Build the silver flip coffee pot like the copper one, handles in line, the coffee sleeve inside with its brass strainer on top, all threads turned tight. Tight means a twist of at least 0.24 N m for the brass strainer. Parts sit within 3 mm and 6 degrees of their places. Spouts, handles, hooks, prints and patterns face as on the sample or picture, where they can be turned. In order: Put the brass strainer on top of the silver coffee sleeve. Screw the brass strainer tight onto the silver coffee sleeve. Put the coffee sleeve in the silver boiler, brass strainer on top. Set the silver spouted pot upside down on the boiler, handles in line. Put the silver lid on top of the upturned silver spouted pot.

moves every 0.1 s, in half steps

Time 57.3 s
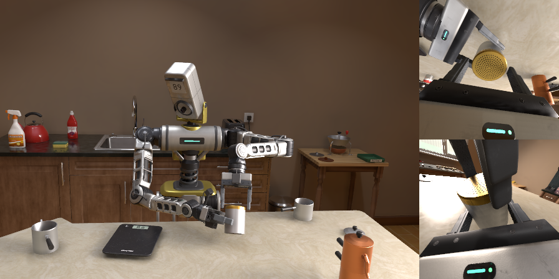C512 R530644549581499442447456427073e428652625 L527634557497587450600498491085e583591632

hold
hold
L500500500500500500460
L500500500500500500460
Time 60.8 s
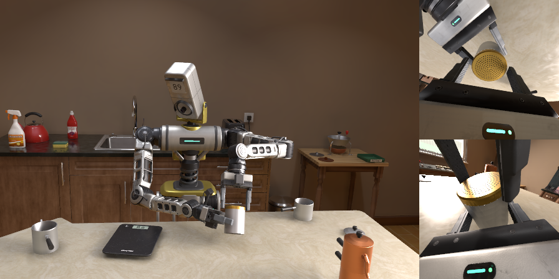C512 R530644549581499441446457427073e429652626 L527634557497587450598513516084e583593632

L500500500500500500460
L500500500500500500460
L500500500500500500460
R500500500499500498500 L500500500500500500490
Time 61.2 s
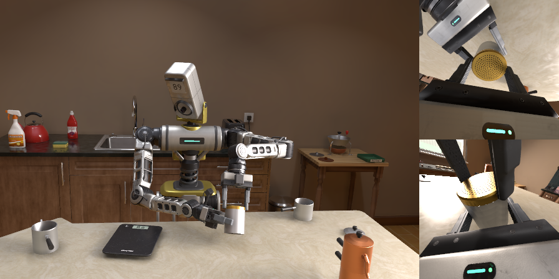C512 R530644549581499441446457428073e429652626 L527634557497587450598513516072e583593632

L500500500500500500490
L500500500500500500490
hold
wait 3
L500498500498540479500
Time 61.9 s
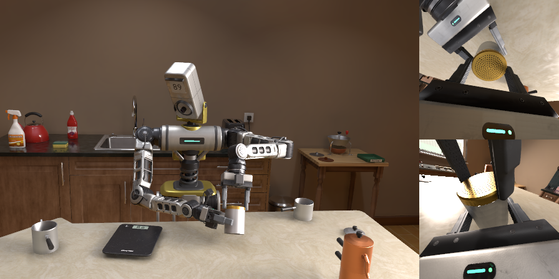C512 R530644549581498441446457428073e429652626 L527634557497587450598513516072e583593632

L500498500496572459500
R501500502 L503500501498556467500
L500500500499524485490
L500500500500506496490
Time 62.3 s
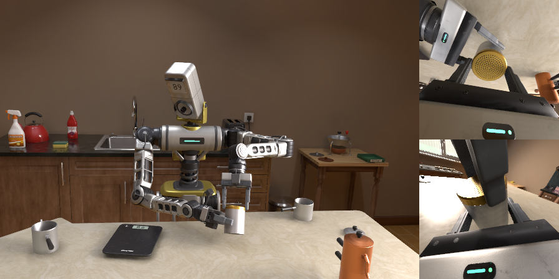C512 R530644549580498440445457428073e429653627 L527634557496587450598494483073e583591632

L501500502501502497490
hold
L500500500
hold
hold
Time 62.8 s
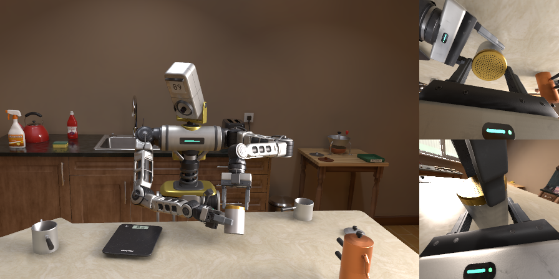C512 R530644549580497440445457428073e429653627 L527634557497587450598494482072e583591632

L501502502499524485500
L500502500498542476500
L502500499498534480500
R502500504499496503500
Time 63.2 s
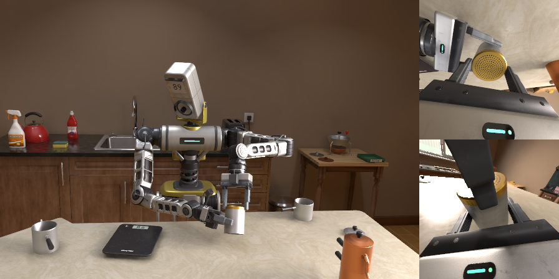C512 R530644549580498440445457428073e429653627 L527634557496587451592483464073e583590632

hold
hold
L500500500498532480500
L500500500497560465500
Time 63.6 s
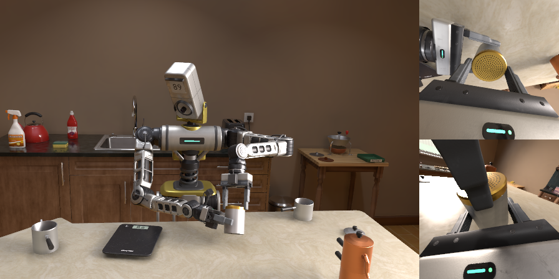C512 R530644549580497440445457428073e429653626 L527634557497587451584475451073e583590632

L500500500498548471500
L500500500498520488500
hold
hold
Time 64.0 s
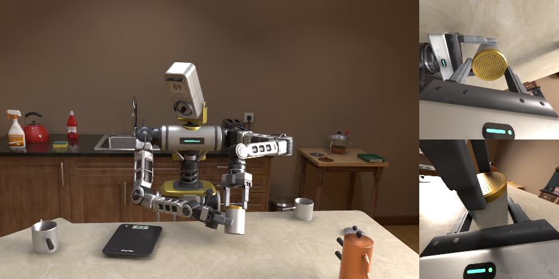C512 R530644549580497440445457428073e430653627 L527634557497587450574469440072e583589632

L500500500501502497513
hold
L500500500499502498500
hold
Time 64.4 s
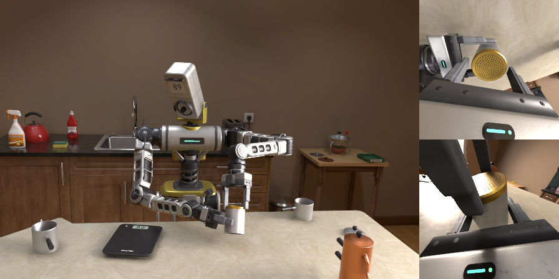C512 R530644549581498441447456428073e429652626 L527634557497587450573468440085e583589632

L500500500499496503500
L500500500502468520500
L500498500504436537500
L500498500504420546500
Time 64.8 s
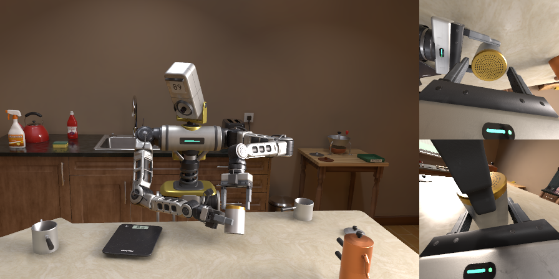C512 R530644549581498441447456428073e429652626 L527634557497587451592484465085e583590632

L500500500503424544500
L500502500501452527500
L500500500500482509500
hold
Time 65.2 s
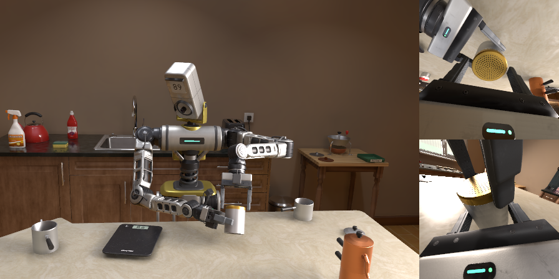C512 R530644549581498441446456428073e429652626 L527634557497587450600500494085e583592632

L500498500500500500500
L500500500500500500460
L500500500500500500460
L500500500500500500460
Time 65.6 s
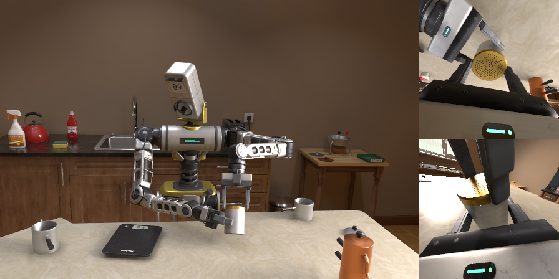C512 R530644549581498441447456428073e429652626 L527634557497587450600500494073e583592632

R500498500 L500500500500500500490
L500500500500500500490
L500500500500500500490
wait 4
L500500500501514493500
L500500500500526487500
L501502502498522488500
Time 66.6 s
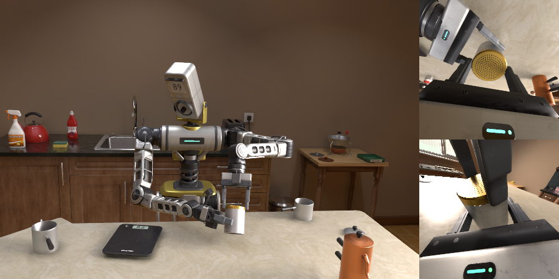C512 R530644549580498441446457428073e429653626 L527634557497587451599495486073e583592632

hold
L500500500
hold
R500500500501498502527
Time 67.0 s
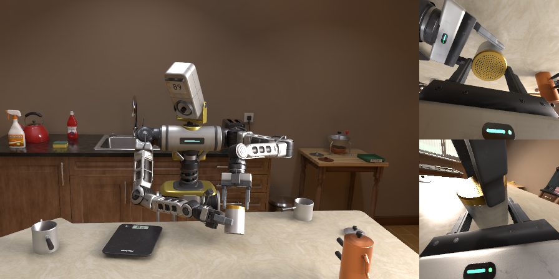C512 R530644549580498441446457428073e429653626 L527634557497587450598493482072e583592632

hold
hold
R501500502500500500500
R497500504
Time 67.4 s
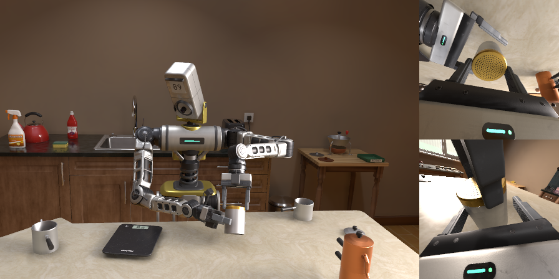C512 R530644549581498441446456428100e429652626 L528634557497587450598493481072e583592632

R479502516
R456502528e467526536
R429502536503502501500e453538555
R411498537507504501505e441536559
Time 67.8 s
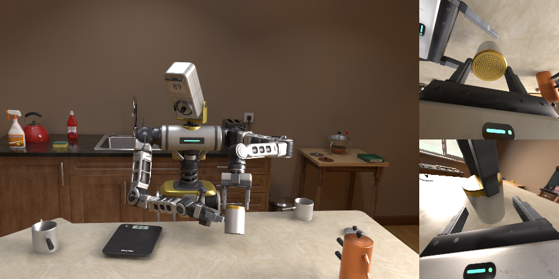C512 R521644554580499440446457428100e423657633 L527634557497587450598493481072e583591632

R395498525513508502500e436526555
R389494510515512503500e439514547 L503498501500498500500
R386494496520516503500e444506535 L518496508504490503500
R386494487522518504500 L537492518506480506500
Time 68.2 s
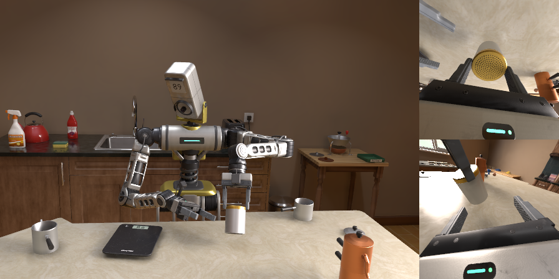C512 R498643557575507435441464428105e409661643 L529634558498587451599494484072e584591633

R386492482522518504500 L553488526507470508500
R384492483522518504500 L562488530509466509500
R384494483523518505500 L563488532511464508500
R385492485523518505500 L564488534509464509500
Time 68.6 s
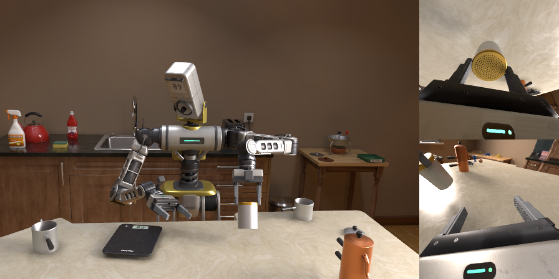C512 R473642553566522428433473431105e398659646 L541631564503590457600500508072e590590639

R385492485522518504500 L566486533509464509500
R385492485522518504500 L566486533509464509500e524488532
R385492485522516504500 L565486531509464509500
R386492487522516504500 L563488532509464509500
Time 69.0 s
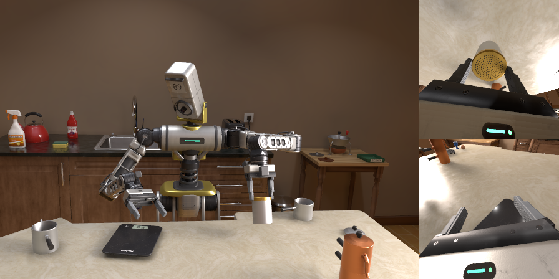C512 R452640550557534425426481435105e385653646 L553629570507593463595505531072e596589646

R386492487522518506500 L563488532509464509500
R386492487522518506500 L564488534509464509500
R386494487522518504500 L564486534509464509500
R384494488522518504500 L563486532509464509500
